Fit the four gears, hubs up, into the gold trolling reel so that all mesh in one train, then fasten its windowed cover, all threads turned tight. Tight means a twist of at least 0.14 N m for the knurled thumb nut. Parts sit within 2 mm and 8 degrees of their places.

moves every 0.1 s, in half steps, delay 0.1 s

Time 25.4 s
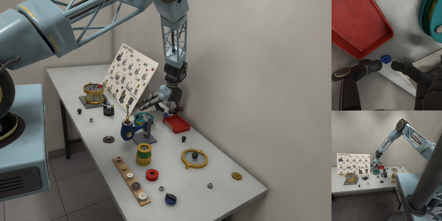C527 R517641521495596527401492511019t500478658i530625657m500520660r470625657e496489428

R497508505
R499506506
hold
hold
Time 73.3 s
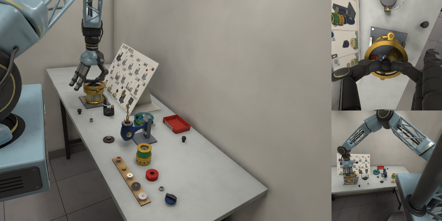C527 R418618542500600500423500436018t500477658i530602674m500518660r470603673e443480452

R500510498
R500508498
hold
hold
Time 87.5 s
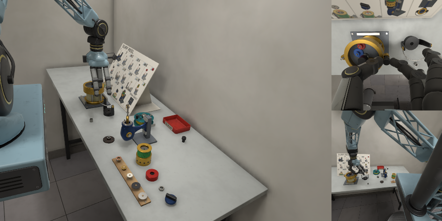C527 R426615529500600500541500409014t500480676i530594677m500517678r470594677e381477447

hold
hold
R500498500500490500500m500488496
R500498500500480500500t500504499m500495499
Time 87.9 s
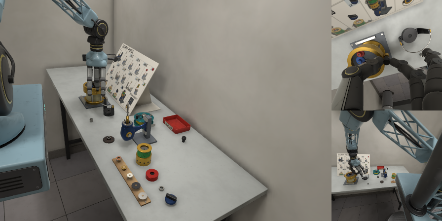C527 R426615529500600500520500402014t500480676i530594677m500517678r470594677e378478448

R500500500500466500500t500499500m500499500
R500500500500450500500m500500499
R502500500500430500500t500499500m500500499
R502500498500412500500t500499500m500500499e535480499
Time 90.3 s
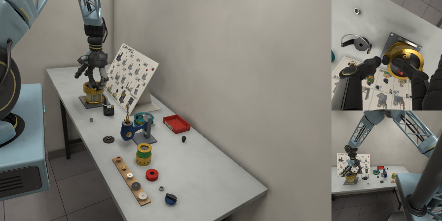C527 R426615529500600500414500551025t500475676i530625657m500523678r470625657e432466445

R498500498500396502500
R500500498500398502500e547512497
R502498498500400500500
R498500498500400500500
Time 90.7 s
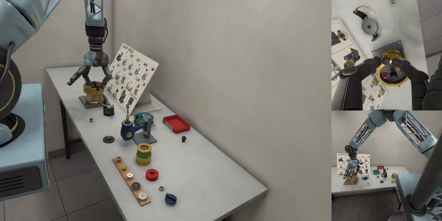C527 R426615529500600500403500478025t500475676i530625657m500523678r470625657e443468445

R500500500500400500500
R502500500500400500500
R500498498500412500500
R500500498500450500500
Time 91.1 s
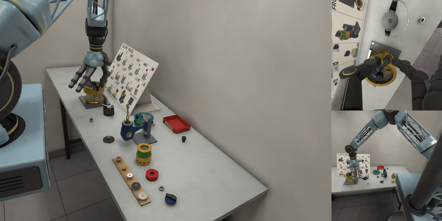C527 R426615529500600500443500418025t500475676i530625657m500523678r470625657e453472444

R500500500500484500500
hold
hold
hold
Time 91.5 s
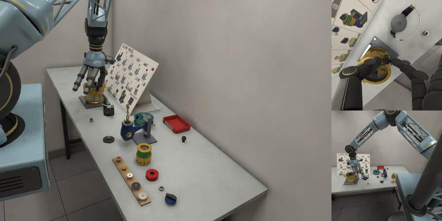C527 R426615529501600500463500407025t500475676i530625657m500523678r470625657e456473444

hold
R500500498
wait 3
R500500500500504500500t500503500m500498500
R500500498500510500500t500505500m500495500
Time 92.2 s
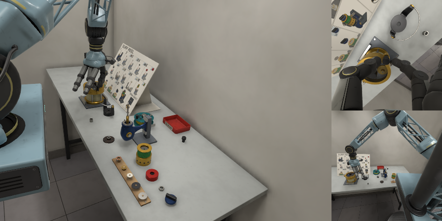C527 R426615529500600500463500407025t500475676i530625657m500523678r470625657e456473444

R500498498500514500500t500505500
R500498500500516500500t500505500m500495500
R500500500500530500500t500500499m500495500
R500500500500550500500t500499499m500495500
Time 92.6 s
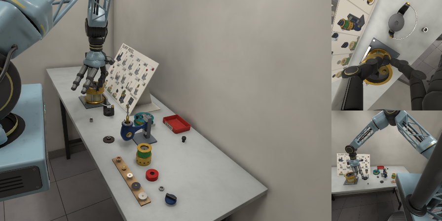C527 R426615529500600500452500412016t500478676i530625657m500518678r470625657e455473444

R500498498500572500500t500504499i500499501m500496499r500499501
R500498500500588500500t500509497i500495504m500492496r500496504
R498500500500598500500t500512497i500493506m500487494r500493506
R498500500500602500500t500511496i500493506m500486494r500491507
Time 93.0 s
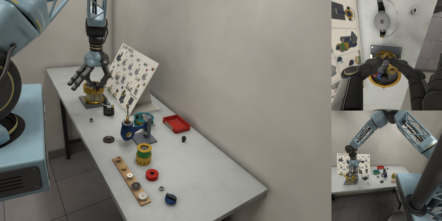C527 R426615529500600500413500450015t500479676i530622659m500517678r470623659e448470444

R500498500500602500500i500492506r500490508e444484503
R500498500500602500500i500492506r500493505
R500498500500602498500i500492506r500497502
R500498500500602498500t500510497i500492505r500498501
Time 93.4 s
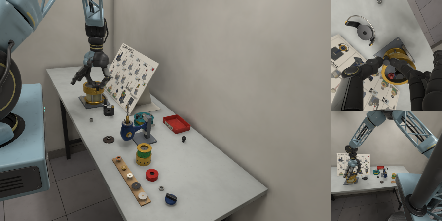C527 R426615529500600500403500523014t500480676i530613666m500516678r470610669e438467445

R500498500500602500500i500492505r500497502
R500498500500604500500i500493504r500496503
R502498498500604500500i500493504r500496503
R502498498500606500500i500494503r500499501
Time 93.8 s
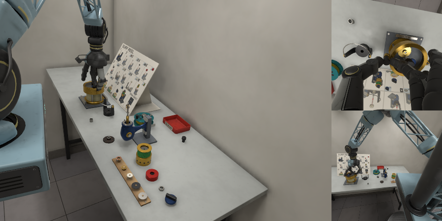C527 R426615529500600500445500584014t500480676i530604672m500517678r470607671e427466446

R502498498500606500500i500495502m500485494r500502499
R502498498500604498500
R500498498500602498500i500496502e440504502
R502498498500602500500
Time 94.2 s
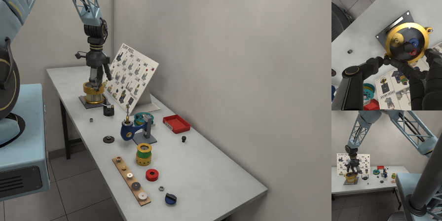C527 R426615529500600500519500598014t500480676i530598675m500517678r470607671e417465446

R502498498500604500500
R502498498500604500500
R501498496500602500500
R501498496500602500500
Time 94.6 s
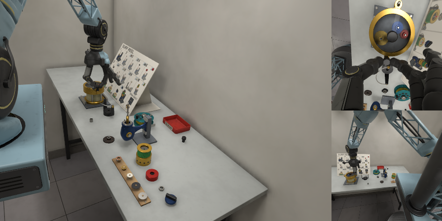C527 R426615529500600500581500558014t500480676i530595676m500517678r470608670e406467446

R501498496500602500500e442514503
R501498496498602500500
R501498496498602498500
R501498496500602498500
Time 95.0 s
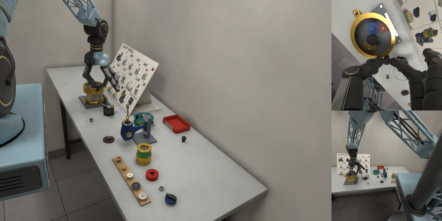C527 R426615529499600500599501487014t500480676i530595676m500517678r470608670e395470447

R501498496500600500500
R501498496500598500500
R499498496500596500500
R499498496500596500500e449526500
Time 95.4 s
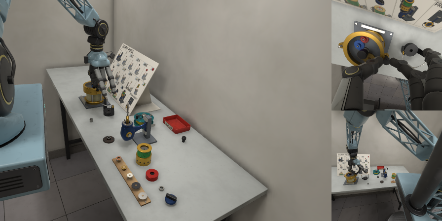C527 R426615528500600500565500424014t500480676i530595676m500516678r470608670e386473447

R500498498500596500500
R498498498498582500500
R498498498498548500500
hold
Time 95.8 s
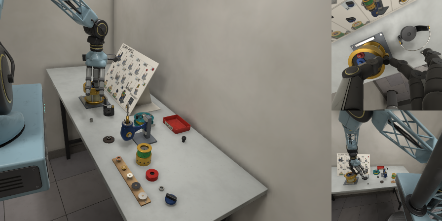C527 R426615528500600500508500400014t500479676i530595676m500516678r470608670e377479447

hold
R500498498500490500500t500509497i500499500m500487495
R500498498500482500500t500504499m500494498
R500498498500466500500t500499500i500501500m500501500
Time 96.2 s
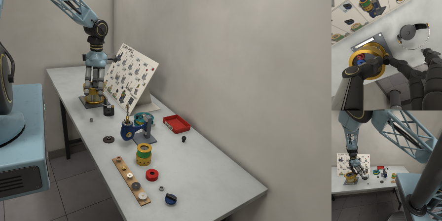C527 R426615528500600500510500400014t500479676i530594677m500516678r470608670e376479448

R500498498500450500500i500501500
R500498498500430500500t500499500m500501500
R500498498500414500500m500501500
R500500498500406500500t500499500m500502500
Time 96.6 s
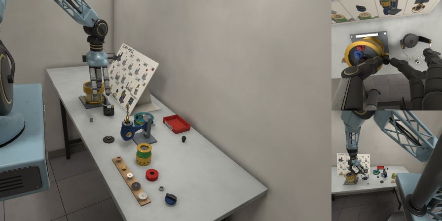C527 R426615528500600500549500413018t500477677i530596676m500518678r470608670e381476447

R500498500500404500500t500496499i500505497m500505499r500503498e539480498
R502500500500402500500i500516491m500504500r500509493
R500498500500402500500t500498499i500517490r500512491
R502498500500400502500i500518489
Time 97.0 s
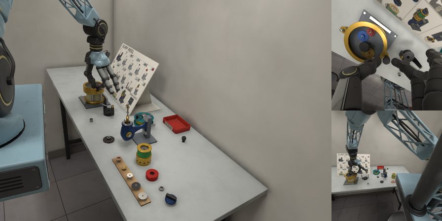C527 R426615528501600500594499466025t500474676i530605671m500522678r470612667e389472447

R500500500500398502500i500514489
R500500500500398500500i500511491r500505496e545486499
R500498500500398500500i500507494r500505495
R500498498500398500500
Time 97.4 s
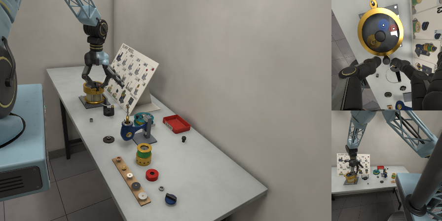C527 R426615529501600500592500539025t500474676i530622659m500523678r470621661e400468447

R502500500500398502500r500504496
R500500500500398502500i500501499r500503497
R498500500500398500500r500503497
R498500498500398500500e543496499
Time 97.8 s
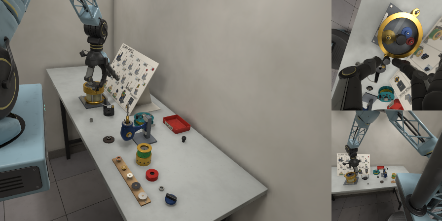C527 R426615529500600500541500591025t500474676i530624657m500523678r470620661e411466446

R500500498500398500500r500503497
R500500500500396502500r500506494
R500498500500396502500
R500498500500398500500
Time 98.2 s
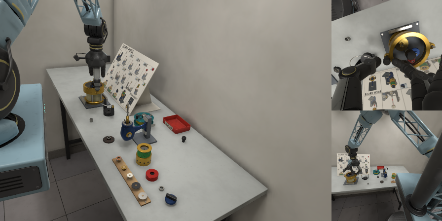C527 R426615529500600500466500594025t500474676i530625657m500523678r470618663e421465446

R500500500500398500500
R500500498500398500500e545506499
R500500498500398500500
R498500498500398500500
